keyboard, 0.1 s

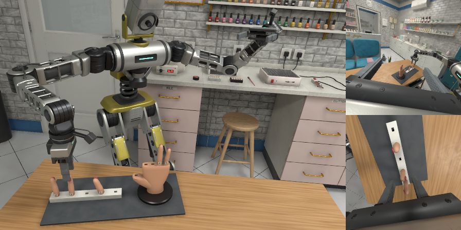R -299 531 631, 0 100 0, 15 0 -99, 45. L 328 153 1034, -64 7 -76, -76 7 65, 110. Base. Camera 651, 3 45 89, 100 -6 0

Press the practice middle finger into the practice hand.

R> d1 f12 w1
